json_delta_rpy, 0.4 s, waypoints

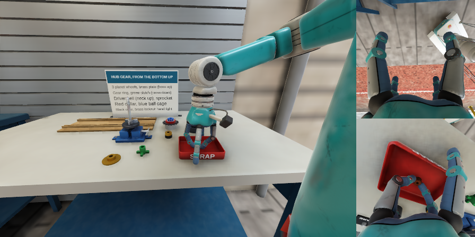R 323 -348 18, 0 0 -100, 88 47 0, 12, tips 0 -8 123, 78 0 121, 0 17 123, -76 0 122. L 471 249 131, 0 0 -100, 0 -100 0, 126, tips 0 73 123, 73 0 123, 0 -73 123, -73 0 123. Base. Head -46 18. Camera 142 -67 215, 66 -68 -32, -72 -70 0

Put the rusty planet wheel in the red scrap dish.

{"right": {"position": {"x": -0.3, "y": -0.4, "z": 10.9}, "grip": 0.20, "thumb": {"thumb_x": 0.0, "thumb_y": -10.5, "thumb_z": 0.0}, "index": {"index_x": 5.9, "index_y": 0.0, "index_z": -3.1}, "middle": {"middle_x": 0.0, "middle_y": 6.6, "middle_z": 0.0}, "ring": {"ring_x": -7.0, "ring_y": 0.0, "ring_z": -4.0}}, "left": {"position": {"x": 0.1, "y": 0.2, "z": -0.1}, "rotation": {"roll": 0.0, "pitch": -0.1, "yaw": 0.0}}}
